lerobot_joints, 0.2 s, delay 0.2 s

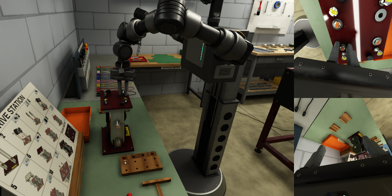R joints 119 70 -99 125 -70 19 95, 455 -333 1122, 25 40 -88, -85 53 0, 100. L joints 113 11 -121 89 -64 23 52, 566 128 1023, 0 0 -100, 91 -41 0, 20. Torso joints 764. Camera 667 951 1394, -24 -87 -43, -97 24 4
{"right_j1.pos": 119.2, "right_j2.pos": 70.2, "right_j3.pos": -98.9, "right_j4.pos": 125.2, "right_j5.pos": -70.2, "right_j6.pos": 18.8, "right_j7.pos": 94.7, "right_grip.pos": 91, "left_j1.pos": 113.4, "left_j2.pos": 11.3, "left_j3.pos": -121.2, "left_j4.pos": 89.1, "left_j5.pos": -64.1, "left_j6.pos": 23.3, "left_j7.pos": 52.4, "left_grip.pos": 18, "t1.pos": 763.9}

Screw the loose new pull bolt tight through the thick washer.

{"right_j1.pos": 119.1, "right_j2.pos": 70.2, "right_j3.pos": -99.0, "right_j4.pos": 125.2, "right_j5.pos": -70.1, "right_j6.pos": 18.6, "right_j7.pos": 94.6, "right_grip.pos": 91, "left_j1.pos": 109.4, "left_j2.pos": 13.4, "left_j3.pos": -113.3, "left_j4.pos": 89.2, "left_j5.pos": -71.6, "left_j6.pos": 19.2, "left_j7.pos": 108.8, "left_grip.pos": 18, "t1.pos": 764.9}
